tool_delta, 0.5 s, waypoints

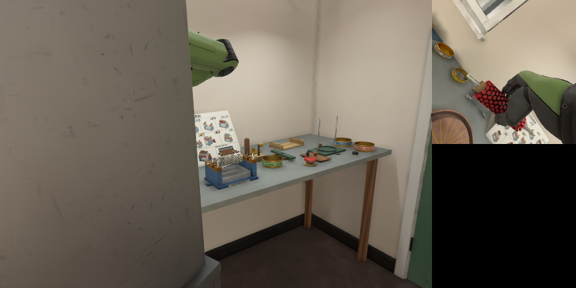R -319 154 908, 4 85 52, -61 -39 69, 37, tips 15 18 125, 24 70 125, 7 71 125, -10 44 56. Base. Camera 438, -1 25 97, 100 5 0

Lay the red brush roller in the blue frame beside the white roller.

R500500499500500500486t501522495i500491498m499489497r500500500 B500500343
